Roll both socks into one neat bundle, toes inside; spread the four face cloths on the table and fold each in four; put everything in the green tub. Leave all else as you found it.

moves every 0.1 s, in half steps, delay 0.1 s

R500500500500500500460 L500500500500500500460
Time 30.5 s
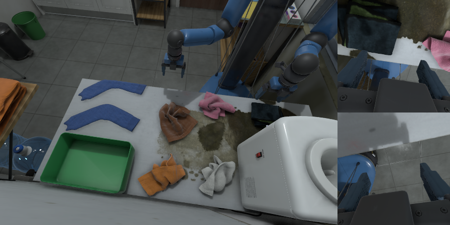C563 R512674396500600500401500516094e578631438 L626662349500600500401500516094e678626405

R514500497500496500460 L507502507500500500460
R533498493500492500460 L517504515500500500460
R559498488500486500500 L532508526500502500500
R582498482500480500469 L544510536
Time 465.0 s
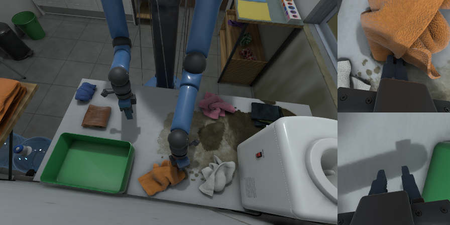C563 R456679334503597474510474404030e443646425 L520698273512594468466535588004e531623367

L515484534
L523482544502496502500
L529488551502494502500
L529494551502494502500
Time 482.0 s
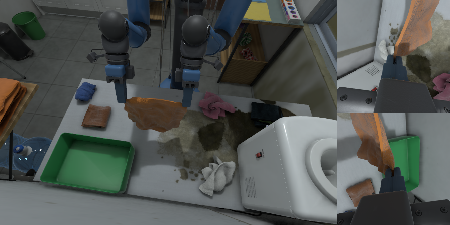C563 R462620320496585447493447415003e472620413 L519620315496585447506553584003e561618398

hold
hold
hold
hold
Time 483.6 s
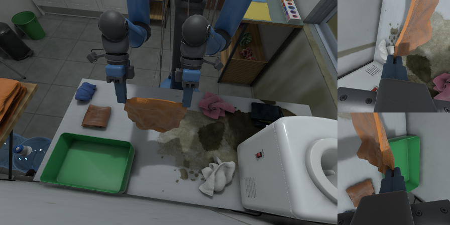C563 R462620320496585447493447415003e472620413 L519620315496585447506553584003e561618398

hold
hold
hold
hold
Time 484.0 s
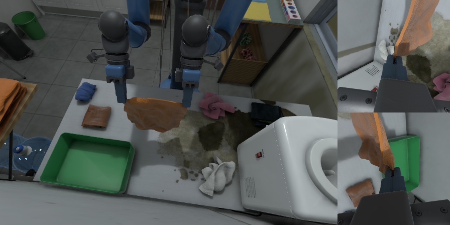C563 R462620320496585447493447415003e472620413 L519620315496585447506553584003e561618398

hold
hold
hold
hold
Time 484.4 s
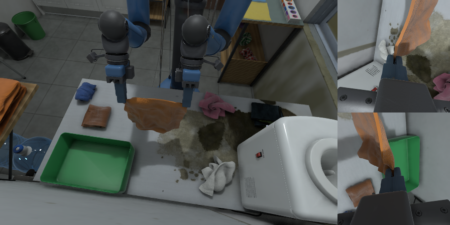C563 R462620320496585447493447415003e472620413 L519620315496585447506553584003e561618398

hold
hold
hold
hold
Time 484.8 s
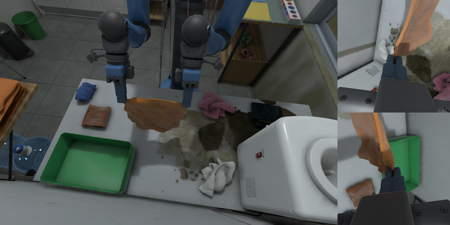C563 R462620320496585447493447415003e472620413 L519620315496585447506553584003e561618398

R489500498 L489500496500502500500
R475500497498502500500 L478502492
R458502496498504500500 L463504487500504500500
R450504496500506500500 L454504485498506500500
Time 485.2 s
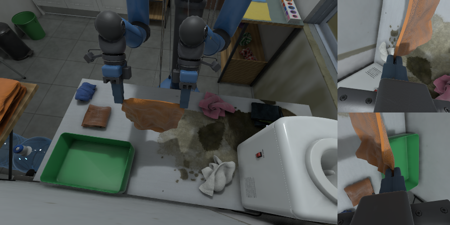C563 R457621319495584447492447416003e470619413 L514621314495585447508553584003e559617396

R444504495498506500500 L448504484498506500500
R444504495498506500500 L448504484500506500500
R446504496498506500500 L450504483500506500500
R446506494498506500500 L452506483498506500500
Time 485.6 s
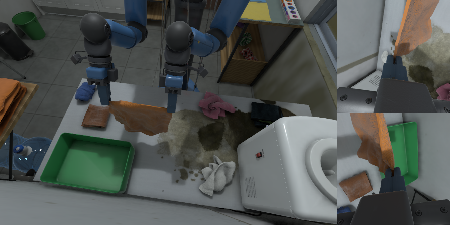C563 R447622318493584446489446417003e468619413 L504622310493584447511554584003e554614393

R446508494498506500500 L452506483498504500500
R447508492 L450508485498504500500
R447512492500502502500 L451512487
R449514492 L455516491
